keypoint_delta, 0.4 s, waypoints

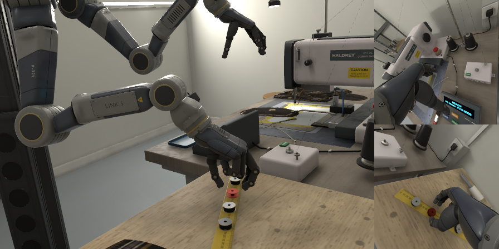R 66 331 669, 0 100 0, 98 -1 -21, 38, tips 16 23 124, 23 76 125, 6 76 125, -10 40 65, -21 39 59. L 166 93 1061, 0 100 0, -100 0 -6, 96, tips 15 12 123, 21 -106 124, 4 -106 125, -13 -107 122, -28 -104 102. Camera 1226, -2 28 96, 100 9 0

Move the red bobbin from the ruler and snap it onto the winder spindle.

R499514500495500501506500498t499494501i500501501m500500501r500500500l500500501 L500500500
